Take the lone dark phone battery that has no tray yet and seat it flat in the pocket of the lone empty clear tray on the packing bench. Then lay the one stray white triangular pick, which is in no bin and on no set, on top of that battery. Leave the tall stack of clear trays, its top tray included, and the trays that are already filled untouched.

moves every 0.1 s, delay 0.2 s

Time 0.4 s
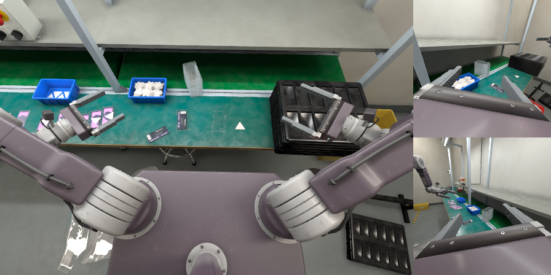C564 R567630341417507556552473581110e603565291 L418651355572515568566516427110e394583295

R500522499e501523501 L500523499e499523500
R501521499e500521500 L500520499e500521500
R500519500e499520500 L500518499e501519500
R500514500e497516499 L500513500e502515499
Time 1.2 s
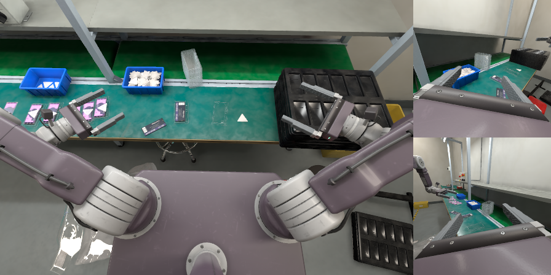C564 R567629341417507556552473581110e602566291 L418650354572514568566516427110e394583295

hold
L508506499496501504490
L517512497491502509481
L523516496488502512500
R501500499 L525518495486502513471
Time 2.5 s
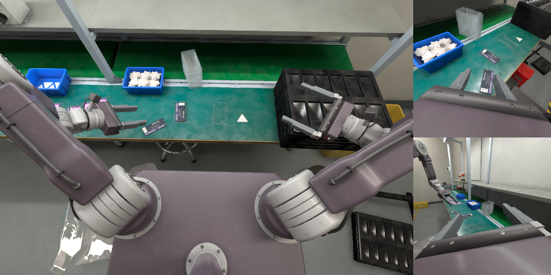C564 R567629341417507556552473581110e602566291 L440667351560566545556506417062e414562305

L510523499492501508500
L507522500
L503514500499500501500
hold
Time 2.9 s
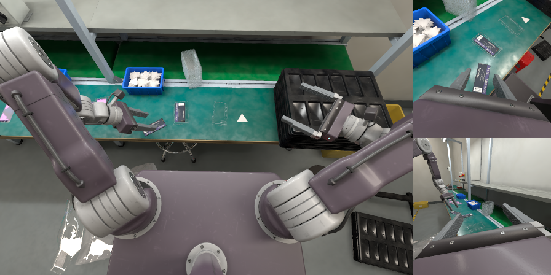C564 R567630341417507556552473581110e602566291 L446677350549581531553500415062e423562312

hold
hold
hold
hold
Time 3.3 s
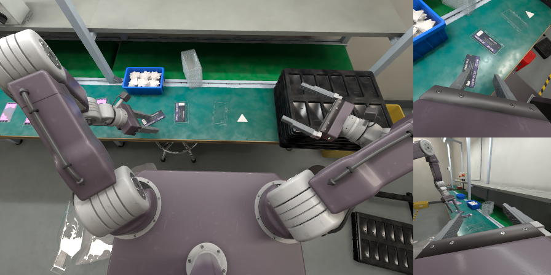C564 R567629341417507556552473581110e602566291 L447681350548582530553500415062e423564314

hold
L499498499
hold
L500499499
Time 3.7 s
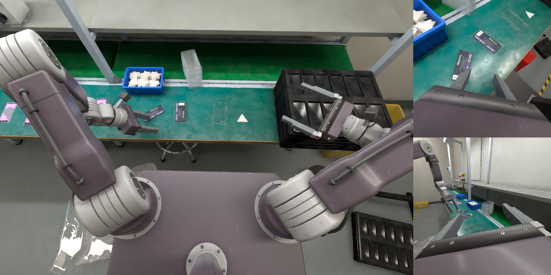C564 R567630341417507556552473581110e602566291 L447681350548582530553500415062e423564314

hold
L499499502
L496497516500499500500
L494495532500498500500
L492497542500497500500
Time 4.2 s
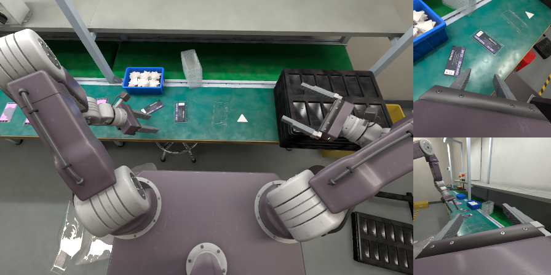C564 R567629341417507556552473581110e602566291 L447681350548582530553500415062e423564314

L491500544500497500500
L492502537501497500500
L493503528501497500500
L496502515
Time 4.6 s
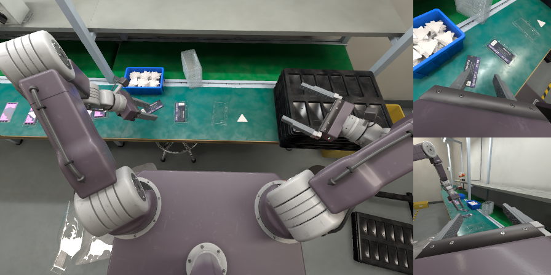C564 R567630341417507556552473581110e602566291 L444680366548582531556499417062e425568318

hold
L500499500
hold
hold
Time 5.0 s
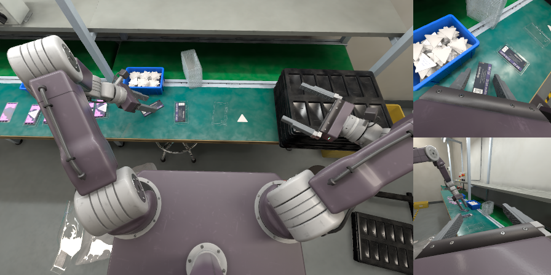C564 R567630341417507556552473581110e602566291 L442681374547582533558500418062e426572320

L501501499
L503503499
L504504498
L503504498
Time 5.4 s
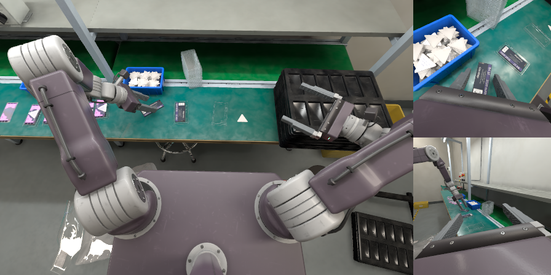C564 R567630341417507556552473581110e602566291 L443681374547582533558500418062e426572321

L501504499
L500504500
L499505500
L500505499
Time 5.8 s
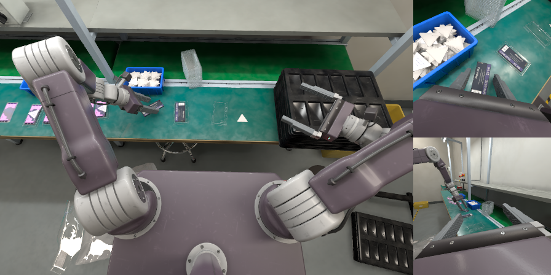C564 R567630341417507556552473581110e602566291 L444684374547582533558500418062e426573321

L500505499
L500499499
hold
hold
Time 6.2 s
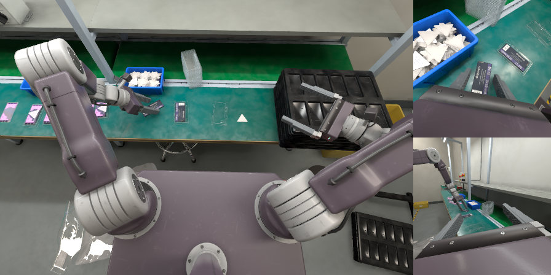C564 R567630341417507556552473581110e602566291 L443685374547582533558500418062e426575323

hold
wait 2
L500498499
L500497499
hold
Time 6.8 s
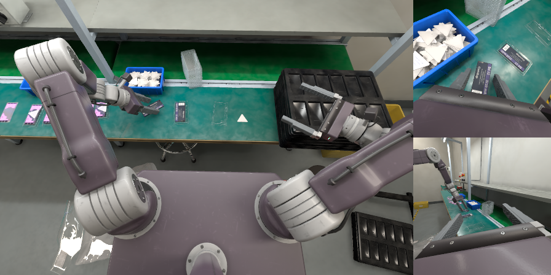C564 R567630341417507556552473581110e602566291 L444685374547582533558500418062e426574322

L500498499501500500460
L499499499501500500460
L499499499500501500460
L500500499500501500460
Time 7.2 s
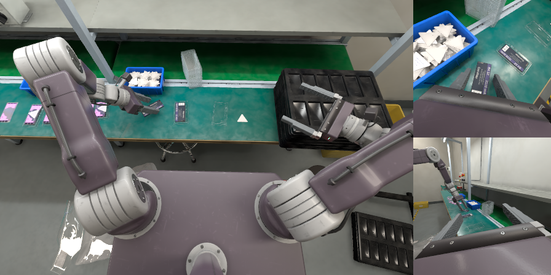C564 R567630341417507556552473581110e602566291 L444684374547582534558501419061e426574322

L500500499500500500490
L500499499500500500490
L500499499500500500490
hold
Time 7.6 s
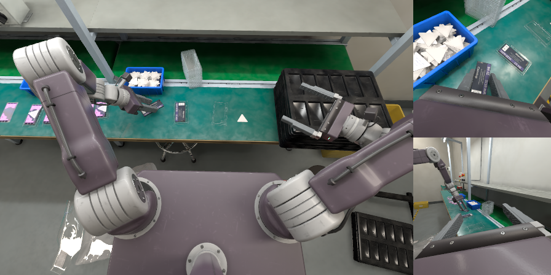C564 R567630341417507556552473581110e602566291 L444684374547582533557501418041e426574322

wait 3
L500492499499504501500
L501484498499508502500
L501485497498513503500
L502490496498516504500
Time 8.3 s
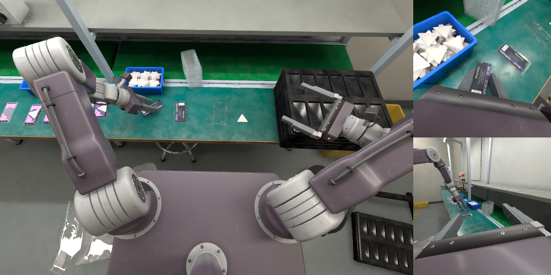C564 R567629341417507556552473581110e602566291 L444683374547582532556500417041e426573321

L502494495498518505500
L502495495498519505500
L503495495497519504500
L503495495497518504500
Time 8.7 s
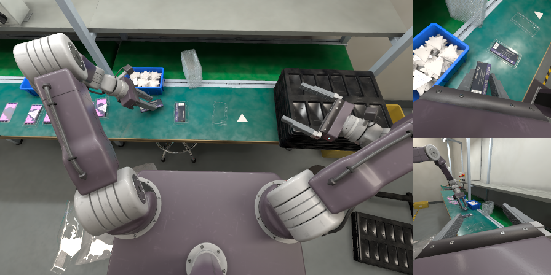C564 R567630341417507556552473581110e602566291 L445678372548586519536501407041e429571322

L504495494498518504500
L504496494498519504500
L504496494498519504500
L504497495498519504500
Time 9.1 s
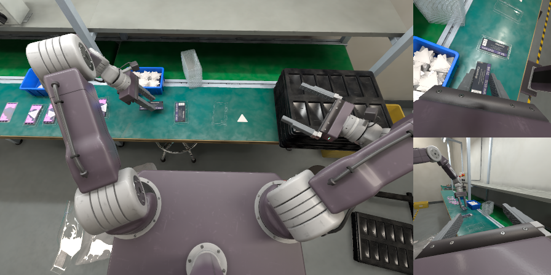C564 R567630341417507556552473581110e602566291 L446676370545589503509499400041e432573324

L505498495498519504500
L505498494498519503500
L504498494498519503500
L504498495498519503500
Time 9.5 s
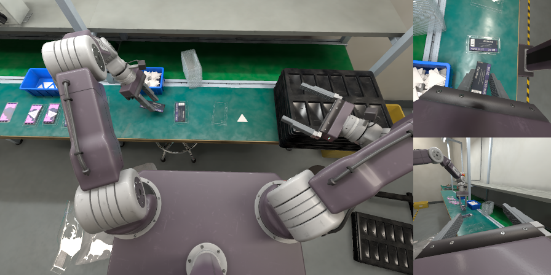C564 R567630341417507556552473581110e602566291 L448675368538592488481495402041e436576327

L504499495498518503500
L504499495498518503500
L504499495499519503500
L504500495499519503500
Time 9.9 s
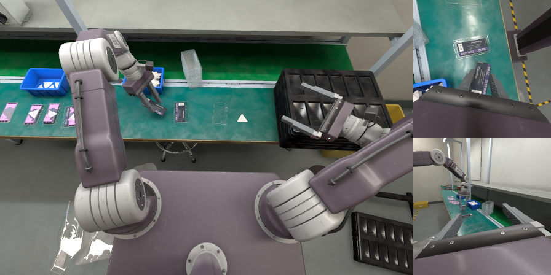C564 R567630341417507556552473581110e602566291 L450675366529593476455491411041e441579329

L504500495498519503500
L504499496498519503500
L503499496498519503500
L503500495498519503500
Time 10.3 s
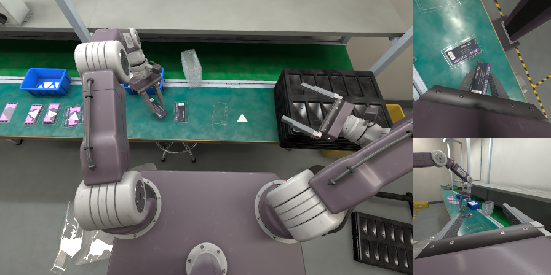C564 R567630341417507556552473581110e602566291 L452675364516593467433486427041e447582331

L503500496498519502500
L503499496498519502500
L503499496498518502500
L504500496498519503500
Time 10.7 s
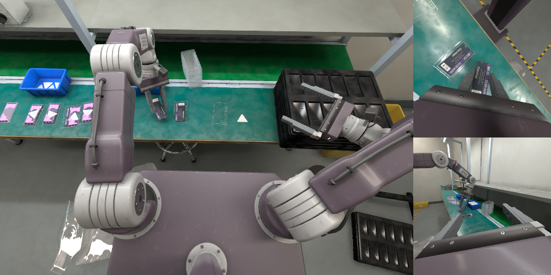C564 R567630341417507556552473581110e602566291 L453675363502592462416481450041e453584332

L503500496498519502500
L503499496498519502500
L503499497498519502500
L503499498498519502500
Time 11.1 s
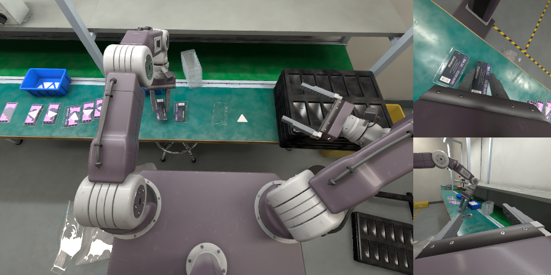C564 R567630341417507556552473581110e602566290 L455675362488591460406477476041e459584332

L503499497497519502500
L503499497498519502500
L503499498498519502500
L503499498498519502500
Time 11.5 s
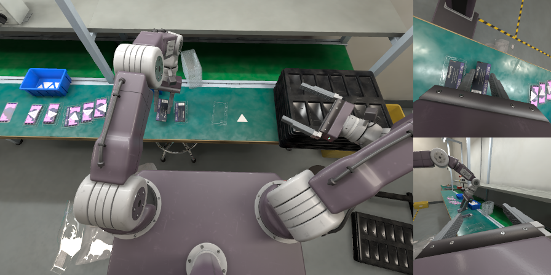C564 R567630341417507556552473581110e602566291 L456675361474589462404474504041e465584331

L504499498498518502500
L504499498498518502500
L504499498497519502500
L503499498497519502500
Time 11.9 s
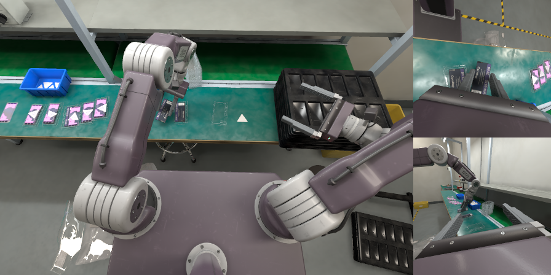C564 R567630341417507556552473581110e602566291 L458675360462587469409471531041e471582329

L503500499498519502500
L504500499498519501500
L504499499497519501500
L504498499497519502500
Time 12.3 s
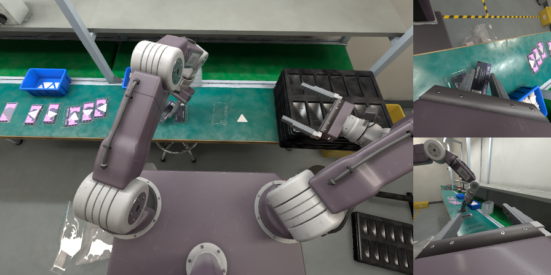C564 R567630341417507556552473581110e602566291 L460675360451584478423470556041e476579327

L505499498498519502500
L505499498498519502500
L504499499497519502500
L504499499497517502500
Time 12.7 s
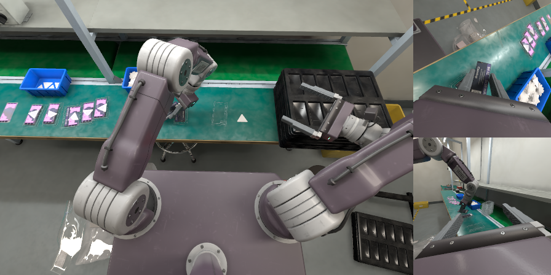C564 R567630341417507556552473581110e602566291 L462675360444583489442471577041e481576324

L502500499499510501500
L501500499500504500500
hold
hold
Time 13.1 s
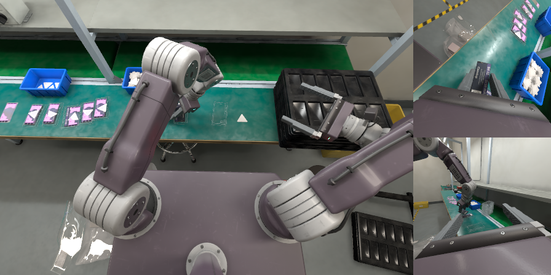C564 R567630341417507556552473581110e602566291 L464675360441581500463473589041e484573321

hold
hold
L498499499
hold
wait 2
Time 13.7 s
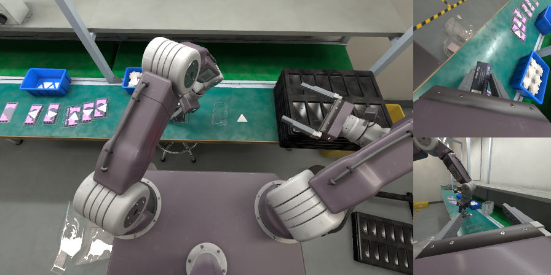C564 R567630341417507556552473581110e602566291 L464675360441581500463473589041e484573321

L502499499499508501500
L504500499498516501500
L506499499498519502500
L506499498497519502500
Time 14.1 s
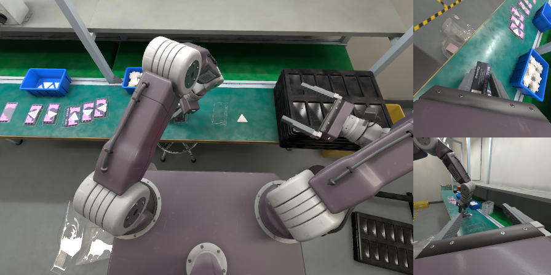C564 R567630341417507556552473581110e602566291 L464675360441580504470473592041e485573320

L506499499497519502500
L505500500497519501500
L506500499497519502500
L506499499498519502500
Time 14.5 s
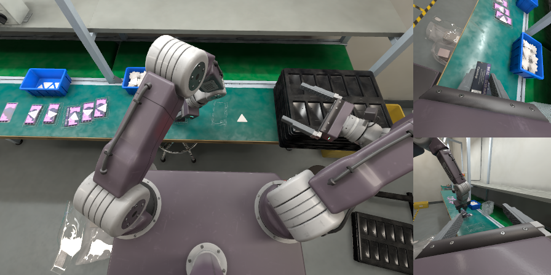C564 R567630341417507556552473581110e602566291 L467675360441579518498477597041e488569317

L506499499498518502500
L506500498497519502500
L507500499497519502500
L507499499498519501500
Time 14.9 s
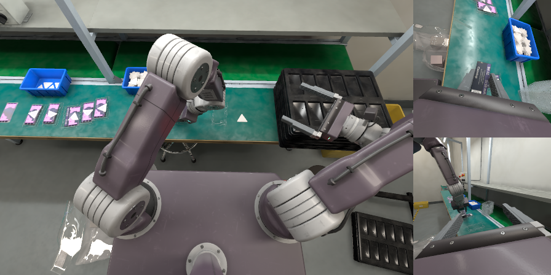C564 R567630341417507556552473581110e602566291 L470675360446578531526481595041e489566314

L507499498498519501500
L506499498498519502500
L507500499498518502500
L507500499498518502500
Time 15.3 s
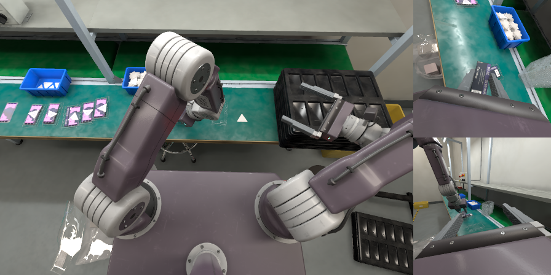C564 R567630341417507556552473581110e602566291 L473675359454578542552485584041e490563311

L507500498498519502500
L507500498498519502500
L508500498498519502500
L508499498498519502500
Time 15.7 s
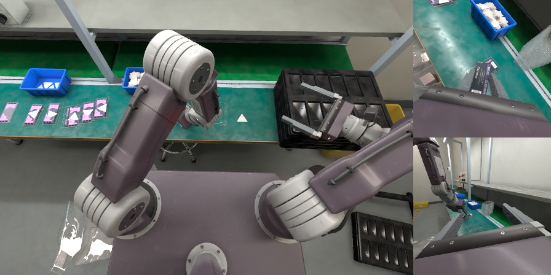C564 R567630341417507556552473581110e602566291 L477676359465578551574490567041e490562310

L508499498498519501500
L507500498498519501500
L507500497498519502500
L508500497498519502500
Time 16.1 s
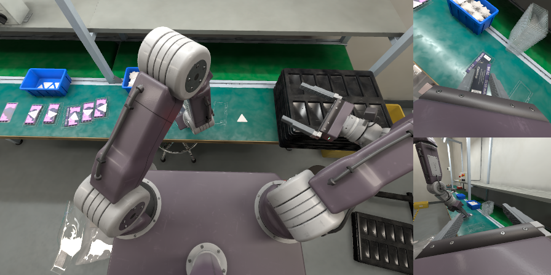C564 R567630341417507556552473581110e602566291 L480676358478579557590494544041e488560309

L508500498498519501500
L508500497498519501500
L508500497498519501500
L507500497499517501500
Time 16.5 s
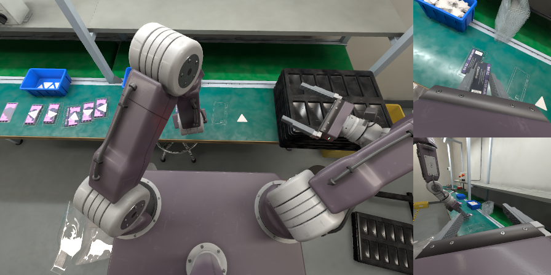C564 R567630341417507556552473581110e602566291 L484676358492581559598497517041e485558310

L505500497499514501500
L504499498499511501500
L502499499500507500500
hold
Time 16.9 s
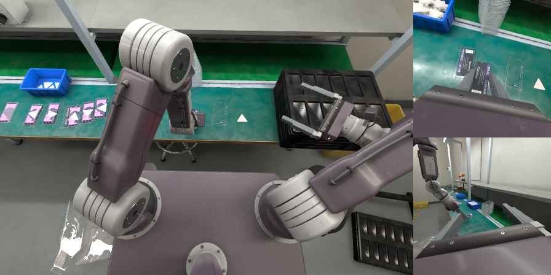C564 R567630341417507556552473581110e602566291 L487677356504582558600500494041e482558312

L500499499500500500500
L499499499
hold
L501500500
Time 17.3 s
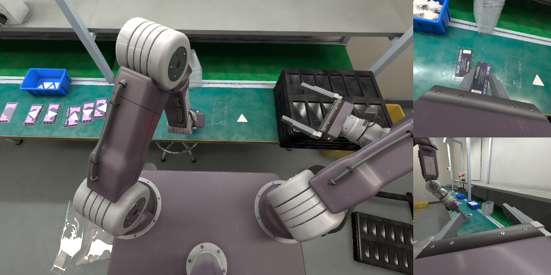C564 R567630341417507556552473581110e602566291 L488676356506582557600500490041e481557312

L514500504
L528501508
L539501512
L544502513500501500500
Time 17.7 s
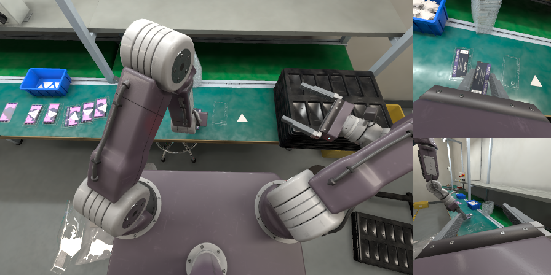C564 R567630341417507556552473581110e602566291 L492677358505582557600500491041e482558311

L542502512
L535503509
L523506507
L513509504
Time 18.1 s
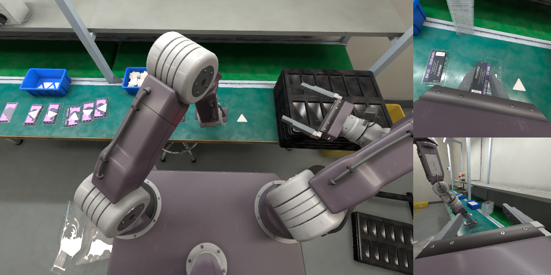C564 R567630341417507556552473581110e602566291 L509678363505582557600501490041e491561309

L505507501
hold
hold
hold
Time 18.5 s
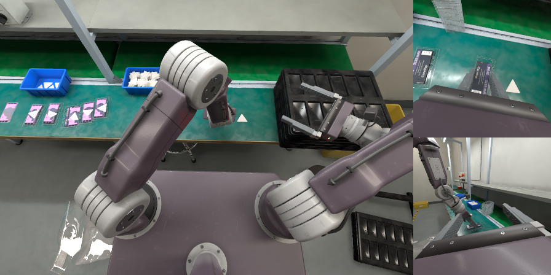C564 R567630341417507556552473581110e602566291 L514681365506582557599500490041e495566309

L499499501
L500499503
L500500505
L500500505
L499500505
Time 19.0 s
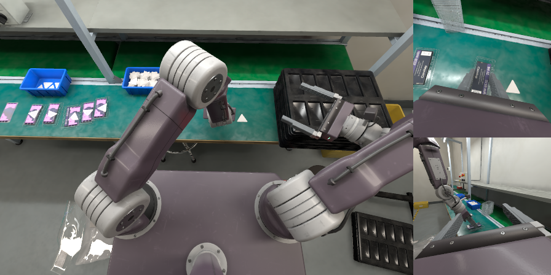C564 R567630341417507556552473581110e602566291 L515681365506582557599500490041e495566309

L499500505
L500501503
L500503500
L499504498
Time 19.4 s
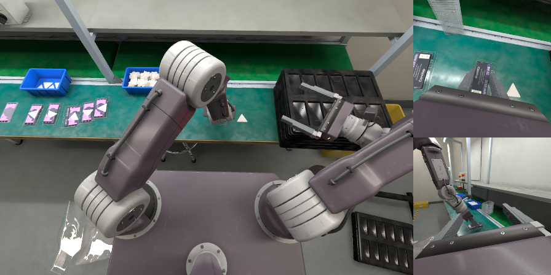C564 R567630341417507556552473581110e602566291 L515682368506582557599500490041e495567310

L499504499
L499503499
L499499499
hold
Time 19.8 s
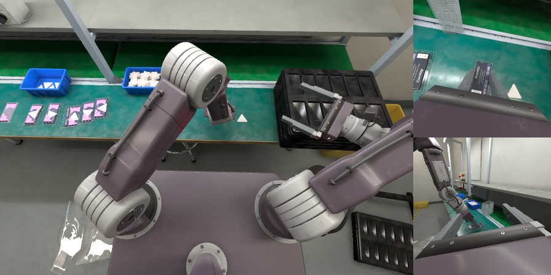C564 R567630341417507556552473581110e602566291 L515683368506582557599500490041e495568311

hold
hold
hold
hold
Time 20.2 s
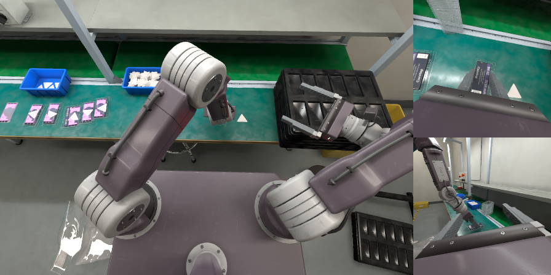C564 R567630341417507556552473581110e602566291 L515683368506582557599500490041e495568311

L499499499500500500521
hold
hold
hold
R497502500499497498484 L497491499500499499500
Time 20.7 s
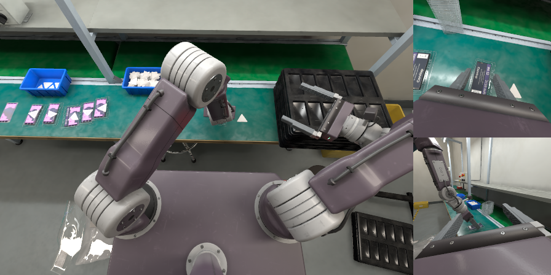C564 R567630341417507556552473581110e602566291 L515683368506582557599500490062e495568311

R493506501497493495500 L491477498500498499500
R490510502496489493469 L478471495500495500500
R488512503496486491500 L462475491500491500500
R488513503496485489484 L451482488500489500500
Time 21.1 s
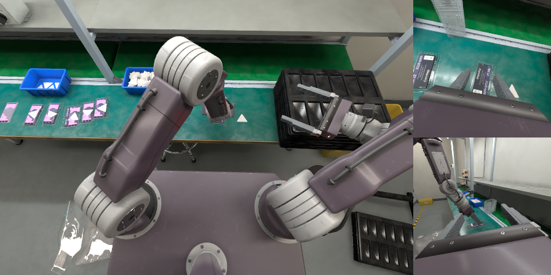C564 R565632342414512550545473585087e601566292 L512677367505582557600499492062e493564309

R488514503496485489500 L447486487500488501500
R489514503496485489485 L446488487500488501500
R489514503497485488500 L447490486500488501500
R490514503498485488484 L451491487500489501500
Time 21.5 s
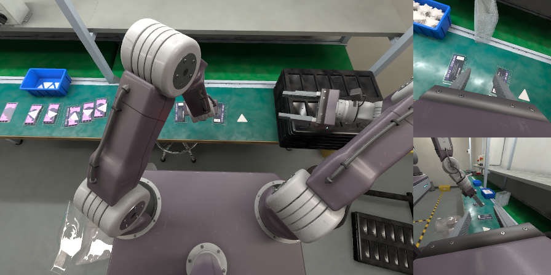C564 R561638343408528528521474594051e596566299 L493669363496582557600499507062e485554306

R490513503498485488500 L458492489500491501500
R490513503499486488500 L470495492500493500500
R490514504500486488500 L485498496
R491514504500486488500
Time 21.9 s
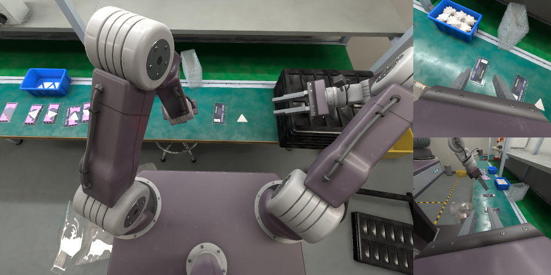C564 R557644345411544506495476597032e590567307 L474666358489582556598499521062e476549305

R491513504501485488500
R491513504502485487500 L500499499
R492513505503486487500
R492513505503486488500
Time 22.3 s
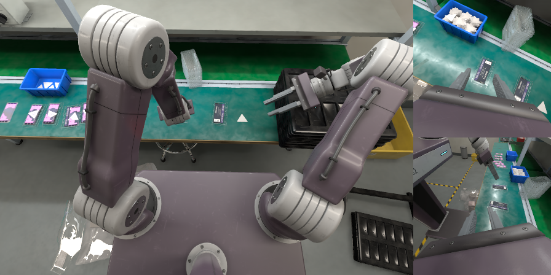C564 R553650347420559488470478593032e583568313 L472666358487582556597499523062e474548305

R492513505504486488500
R492513505505485488500
R493513506505485489500
R493513506505486489500
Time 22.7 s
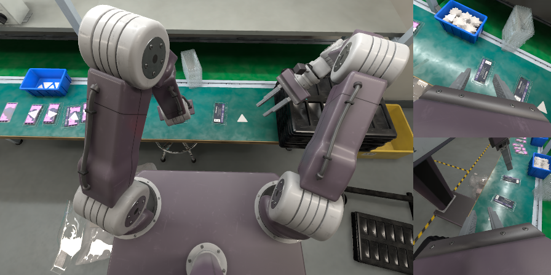C564 R550656349436573476447481583032e574569318 L473666357487582556597500523062e474548304

R492513506506486489500
R492512507507486489500
R493512507508486490500
R493512508509485491500
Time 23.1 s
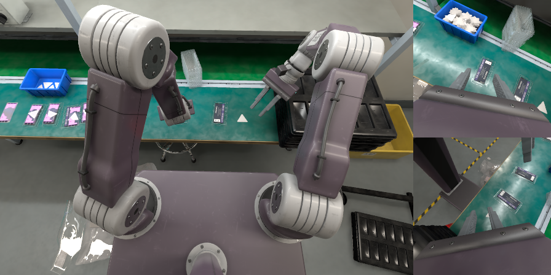C564 R547662352455584470428486568032e566569321 L473666357487582556597500523062e474548304

R493512508509485491500
R493513508509486491500
R493513508509486492500
R493513508510485492500
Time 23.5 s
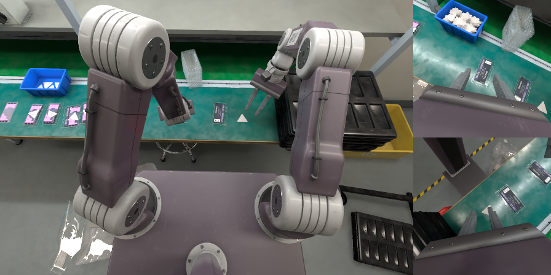C564 R545668356474593473413489549032e557568322 L473666357487582556597500523062e474548304

R493513508510485493500
R493513508511486493500
R494513508511486494500
R495512507511486495500
